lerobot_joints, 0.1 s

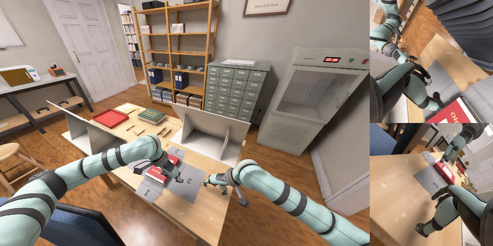R joints 42 41 -45 110 81 -74 9, 435 -67 20, 1 0 -100, 34 94 0, 45, tips 13 0 102, 13 78 103, 5 37 63. L joints 53 51 -48 110 107 -85 -23, 433 118 67, 17 11 -98, 23 96 14, 25, tips 13 -13 90, 14 -65 92, 5 -37 63. Torso joints 234. Base. Camera 156 13 574, 80 12 -59, 14 -99 -2
{"right_j1.pos": 41.9, "right_j2.pos": 41.1, "right_j3.pos": -44.7, "right_j4.pos": 109.7, "right_j5.pos": 81.0, "right_j6.pos": -74.3, "right_j7.pos": 8.6, "right_grip.pos": 56, "right_thumb_x.pos": 12.6, "right_thumb_y.pos": -0.3, "right_thumb_z.pos": 102.2, "right_index_x.pos": 13.0, "right_index_y.pos": 78.2, "right_index_z.pos": 102.8, "right_middle_x.pos": 5.2, "right_middle_y.pos": 36.5, "right_middle_z.pos": 62.5, "left_j1.pos": 52.8, "left_j2.pos": 51.5, "left_j3.pos": -48.0, "left_j4.pos": 110.2, "left_j5.pos": 107.1, "left_j6.pos": -84.7, "left_j7.pos": -23.1, "left_grip.pos": 31, "left_thumb_x.pos": 13.3, "left_thumb_y.pos": -13.4, "left_thumb_z.pos": 90.3, "left_index_x.pos": 13.7, "left_index_y.pos": -64.9, "left_index_z.pos": 91.8, "left_middle_x.pos": 5.2, "left_middle_y.pos": -36.6, "left_middle_z.pos": 62.6, "t1.pos": 233.5, "forward.pos": 0.0, "left.pos": 0.0, "turn_left.pos": 0.0}

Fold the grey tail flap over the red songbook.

{"right_j1.pos": 46.6, "right_j2.pos": 39.5, "right_j3.pos": -44.4, "right_j4.pos": 101.3, "right_j5.pos": 85.5, "right_j6.pos": -74.7, "right_j7.pos": 1.5, "right_grip.pos": 46, "right_thumb_x.pos": 13.1, "right_thumb_y.pos": 4.2, "right_thumb_z.pos": 101.2, "right_index_x.pos": 13.0, "right_index_y.pos": 73.8, "right_index_z.pos": 100.9, "right_middle_x.pos": 5.2, "right_middle_y.pos": 36.5, "right_middle_z.pos": 61.6, "left_j1.pos": 52.8, "left_j2.pos": 51.5, "left_j3.pos": -48.0, "left_j4.pos": 110.2, "left_j5.pos": 107.1, "left_j6.pos": -84.6, "left_j7.pos": -23.1, "left_grip.pos": 31, "left_thumb_x.pos": 13.2, "left_thumb_y.pos": -13.4, "left_thumb_z.pos": 90.6, "left_index_x.pos": 13.7, "left_index_y.pos": -65.1, "left_index_z.pos": 91.8, "left_middle_x.pos": 5.2, "left_middle_y.pos": -36.6, "left_middle_z.pos": 62.8, "t1.pos": 233.8, "forward.pos": 0.0, "left.pos": 0.2, "turn_left.pos": 0.0}
